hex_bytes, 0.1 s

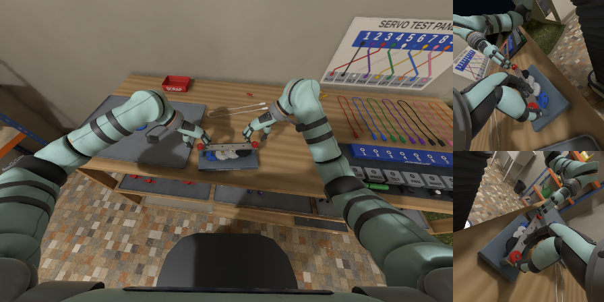R 106 429 346, 0 100 1, -100 0 -5, 35, tips 13 15 105, 20 63 105, 5 64 105. L -102 436 318, 0 100 0, -100 0 -5, 35, tips 13 -15 105, 20 -63 105, 5 -64 105. Base. Head 1 48. Camera 553, 0 82 57, 100 0 0

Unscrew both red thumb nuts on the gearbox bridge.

7FA7F78478008008008E68008008008008008008008008007BF7EE82E7F47FF8108E3800800800800800800800800800800800800800800
